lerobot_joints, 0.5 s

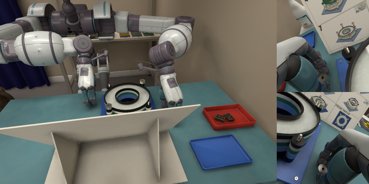R joints 126 16 -93 120 -126 97 -75, 603 146 15, 0 0 -100, 100 -2 0, 17, tips 22 39 152, 33 76 154, 8 76 154. L joints 113 79 -79 111 57 -68 57, 730 485 15, 0 1 -100, -95 -32 0, 17, tips 21 -37 153, 34 -74 155, 9 -75 154. Torso joints 310. Base. Camera 1206 333 482, -81 5 -59, 7 100 -2
{"right_j1.pos": 125.5, "right_j2.pos": 15.9, "right_j3.pos": -93.4, "right_j4.pos": 120.4, "right_j5.pos": -126.5, "right_j6.pos": 96.8, "right_j7.pos": -75.4, "right_grip.pos": 14, "right_thumb_x.pos": 21.7, "right_thumb_y.pos": 38.8, "right_thumb_z.pos": 152.5, "right_index_x.pos": 33.4, "right_index_y.pos": 76.3, "right_index_z.pos": 154.5, "right_middle_x.pos": 8.4, "right_middle_y.pos": 75.5, "right_middle_z.pos": 153.7, "left_j1.pos": 113.1, "left_j2.pos": 78.6, "left_j3.pos": -79.4, "left_j4.pos": 111.2, "left_j5.pos": 56.9, "left_j6.pos": -67.9, "left_j7.pos": 57.0, "left_grip.pos": 14, "left_thumb_x.pos": 21.3, "left_thumb_y.pos": -37.3, "left_thumb_z.pos": 152.9, "left_index_x.pos": 33.6, "left_index_y.pos": -74.0, "left_index_z.pos": 154.8, "left_middle_x.pos": 8.6, "left_middle_y.pos": -75.1, "left_middle_z.pos": 154.1, "t1.pos": 310.1, "forward.pos": 0.0, "left.pos": 0.0, "turn_left.pos": 0.0}

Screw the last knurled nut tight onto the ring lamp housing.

{"right_j1.pos": 131.2, "right_j2.pos": 14.4, "right_j3.pos": -87.0, "right_j4.pos": 118.5, "right_j5.pos": -118.7, "right_j6.pos": 96.9, "right_j7.pos": -82.5, "right_grip.pos": 1, "right_thumb_x.pos": 22.7, "right_thumb_y.pos": 50.7, "right_thumb_z.pos": 149.6, "right_index_x.pos": 32.4, "right_index_y.pos": 69.3, "right_index_z.pos": 152.5, "right_middle_x.pos": 9.0, "right_middle_y.pos": 69.8, "right_middle_z.pos": 152.0, "left_j1.pos": 117.6, "left_j2.pos": 77.9, "left_j3.pos": -74.6, "left_j4.pos": 110.4, "left_j5.pos": 68.4, "left_j6.pos": -69.0, "left_j7.pos": 40.3, "left_grip.pos": 2, "left_thumb_x.pos": 22.3, "left_thumb_y.pos": -46.8, "left_thumb_z.pos": 150.8, "left_index_x.pos": 32.9, "left_index_y.pos": -69.5, "left_index_z.pos": 153.5, "left_middle_x.pos": 9.3, "left_middle_y.pos": -71.8, "left_middle_z.pos": 153.1, "t1.pos": 310.9, "forward.pos": 0.1, "left.pos": 0.0, "turn_left.pos": 0.0}
